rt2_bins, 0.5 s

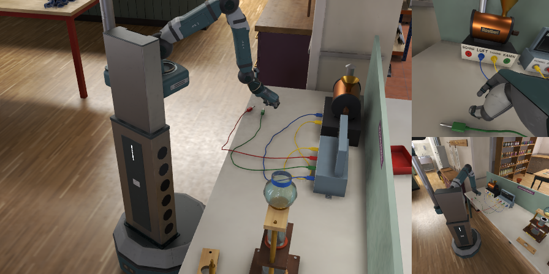R 475 -318 853, 45 21 -87, 19 -97 -14, 16, tips 15 25 124, 15 68 126, 6 44 75. Base. Camera -1240 -1388 1970, 63 55 -54, 65 -76 -2

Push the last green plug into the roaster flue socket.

0 119 155 118 100 138 168 214 128 128 128 128 128 128 128 128 128 128 128 128
